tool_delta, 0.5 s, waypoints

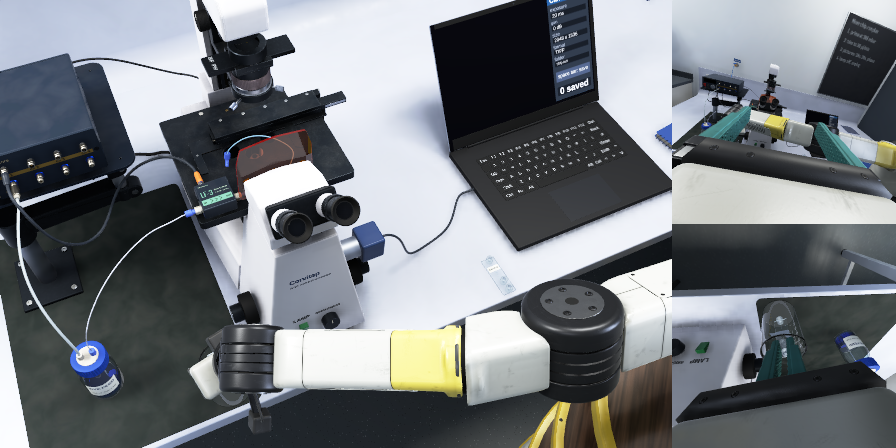R -169 951 430, -29 88 38, -80 0 -60, 11. L 149 558 122, -28 9 96, 96 -4 28, 110. Camera 1791, 0 81 58, 100 0 0

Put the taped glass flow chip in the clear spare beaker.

R501500501500500500515 L500500500500500500500
